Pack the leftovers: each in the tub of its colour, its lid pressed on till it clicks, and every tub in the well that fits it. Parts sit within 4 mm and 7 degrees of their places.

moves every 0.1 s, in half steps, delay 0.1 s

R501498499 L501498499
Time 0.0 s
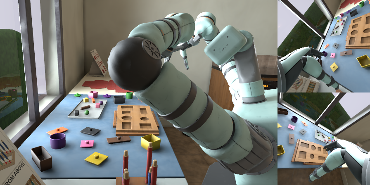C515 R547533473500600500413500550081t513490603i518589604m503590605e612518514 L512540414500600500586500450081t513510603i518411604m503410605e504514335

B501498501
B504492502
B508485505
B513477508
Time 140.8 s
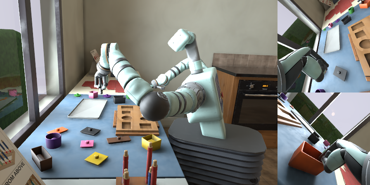C515 R514606609455588489413453486000t518540566i514541605m505537562e612542642 L466565468500600500562500421000t518463568i514459605m505463563e519554399

R507510501t499495503
R507510501
hold
R503508500t500494503
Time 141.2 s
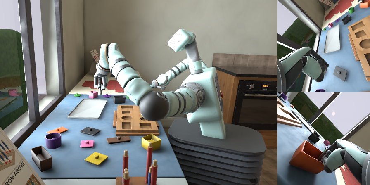C515 R515606609455589489412454486000t518540566i514541605m505537562e613542642 L466565468500600500562500421000t518463568i514459605m505463563e519554399

R500498500
R500486500500502500500
R501478499501502493500t500495503
R501470499504500484500t500496502
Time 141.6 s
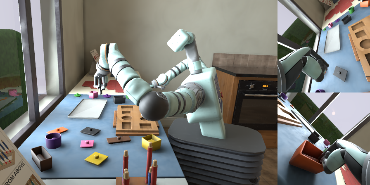C515 R515606610456589489412455486000t518537567i515539604m505537562e614542642 L465565469500600500562500421000t518463568i514459605m505463563e519554399

R504464493507500479500t500501500e487466487
R508462486507500473500t500502499
R514464483507500470500t500502498
R517466480506500469500
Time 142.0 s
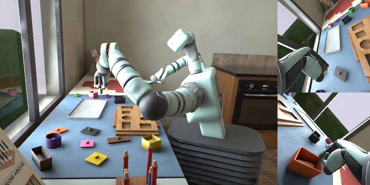C515 R515600608471595494406470485000t518536569i514540605m505537562e613536641 L466564469500600500562500421000t518463568i514459605m505463563e519554399

R517470483506500469500
R514476486507500467500
R510484487506500475500e466446463
R506492492501500487500
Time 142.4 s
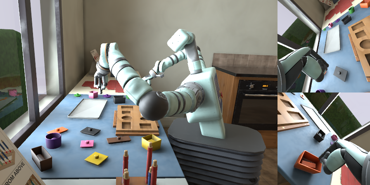C515 R519595605495600499401494484000t518537567i514540605m505537562e608524635 L466564469500600500562500421000t518463568i514459605m505463563e519554399

R501496499500500497500
hold
hold
R504498499e492488492
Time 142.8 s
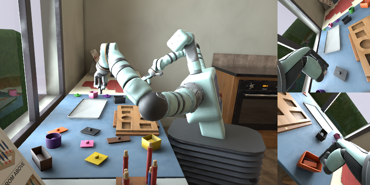C515 R520594604500600500401500484000t518537567i514540605m505537562e606520632 L465565469500600500562500421000t518463568i514459605m505463563e519554399

R503498497e486466475
Re482452459
Re479454453
R501498501500500503500e482464462
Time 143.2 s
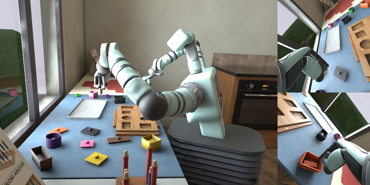C515 R520594604500600500401500484000t518537567i514540605m505537562e605514627 L466565469500600500562500421000t518463568i514459605m505463563e519554399

R499504507494500514500e490482482
R500512508487498527500
R500514508486498531500e480486483
R497512511487500533500e479498496
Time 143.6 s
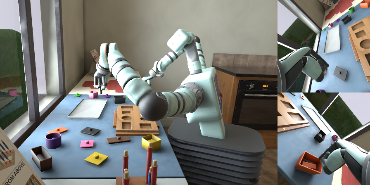C515 R519596605489599495402489483000t518537567i514540605m505537562e603509621 L466565469500600500562500421000t518463568i514459605m505463563e519554399

R496514513487502533500e486520520
R496514513487502533500e496538538
R497514511487500533500
R499516510490500530500
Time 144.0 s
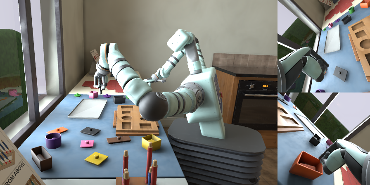C515 R517599607466593486408464486000t518537567i514540605m505537562e600512624 L465565469500600500562500421000t518463568i514459605m505463563e519554399

R500522506494500517500
R501528501
R501526499
R500518497
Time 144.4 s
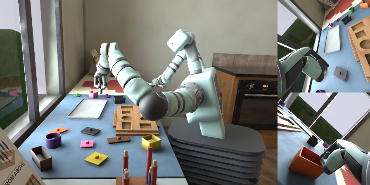C515 R516604609453587482414451488000t518537567i514540605m505537562e600521632 L466564469500600500562500421000t518463568i514459605m505463563e519554399

R500510497
R499508499
R497508500t500498501
R499510501
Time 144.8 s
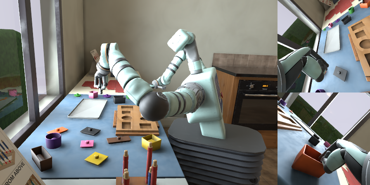C515 R515606608454587482413451488000t518539566i514540605m505537562e597522632 L466565468500600500562500421000t518463568i514459605m505463563e519554399

R501514501t499497502
R503516503i500502501
R501516501
hold
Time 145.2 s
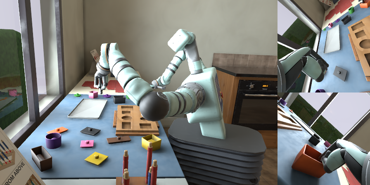C515 R515606608454587482413452488000t518540566i515539604m505537562e597522632 L466565468500600500562500421000t518463568i514459605m505463563e519554399

R504516504
R507516504499500504500t499496503i499502501
R508514503t499495503
R508514503
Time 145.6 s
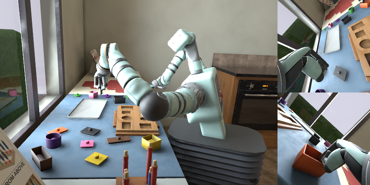C515 R515606608455587482413452488000t518540566i515540605m505537562e597522632 L466565468500600500562500421000t518463568i514459605m505463563e519554399

hold
R504512501t500494504i499500500
R501504501t500493504i500499500
R500494500499500501500t500493504
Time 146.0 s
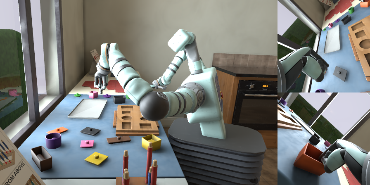C515 R517606608455587482413452488000t518540566i514540605m505537562e598522632 L466565468500600500562500421000t518463568i514459605m505463563e519554399

R500486497501500496500t500493504i499503501
R503478494506500489500
R506472494507500484500t499496501i499504501
R506472494507500482500t499501498i500501500
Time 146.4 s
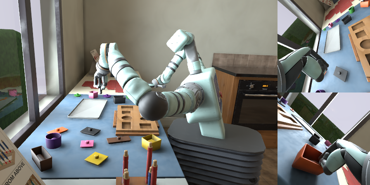C515 R516605608459590484411457487000t518534570i514540605m505537562e598517629 L465565469500600500562500421000t518463568i514459605m505463563e519554399

R507474493510500476500t500502498i500499500
R507474493511500472500t500502498
R506474492511500472500
R507474490511500472500t500501499
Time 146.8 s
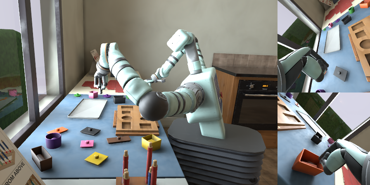C515 R518599607476597490404475485000t518536568i515539604m505537562e599509621 L466564469500600500562500421000t518463568i514459605m505463563e519554399

R508474492511500469500
R507478493510500473500e508516520
R506486497507500484500e500512514
Re496506507
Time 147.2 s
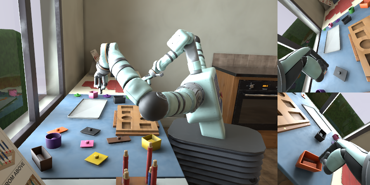C515 R519594605497600499401497484000t518537568i514540604m505537562e603509621 L466564469500600500562500421000t518463568i514459605m505463563e519554399

hold
hold
hold
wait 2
R501500501
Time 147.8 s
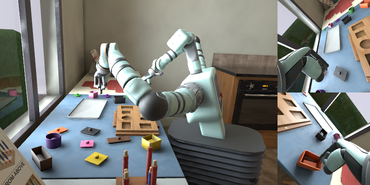C515 R520594605500600500401500483000t518537568i514540604m505537562e603509622 L466565469500600500562500421000t518463568i514459605m505463563e519554399

hold
R503498500
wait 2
R504496501
R506492506
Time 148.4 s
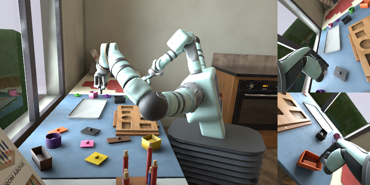C515 R520594605500600500401500483000t518537568i514540604m505537562e602509622 L466565469500600500562500421000t518463568i514459605m505463563e519554399

R510486516499502501500
R516480524497504500500e540538540
R523476528497502500500e551560554
R525478528496500501500e552578558
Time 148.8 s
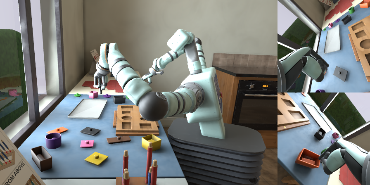C515 R521592608500600499401499485000t518537568i514540604m505537562e608514627 L465565469500600500562500421000t518463568i514459605m505463563e519554399

R524484524494498500500e544596561
R520492517494494497500e528614559
R514498506497490497500e508624554
R506504494499486499500e486632545
